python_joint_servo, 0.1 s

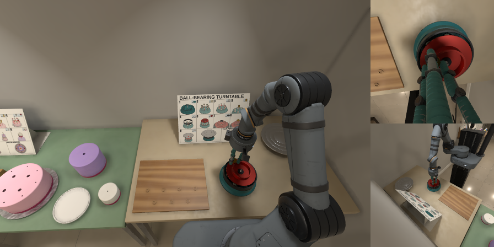R joints 60 -69 36 121 -6 27 -35, 459 -86 138, 1 0 -100, 60 -80 0, 28. Torso joints 863. Base. Camera 19 166 877, 68 -2 -73, -3 -100 0
arm.servo_j([1.047, -1.201, 0.624, 2.105, -0.113, 0.466, -0.616])
arm.gripper.move(0.028)
torso.move(0.863)
base.move(0.000, 0.000, 0.000)

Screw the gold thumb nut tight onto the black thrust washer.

arm.servo_j([1.101, -1.220, 0.604, 2.177, -0.119, 0.419, -0.727])
arm.gripper.move(0.019)
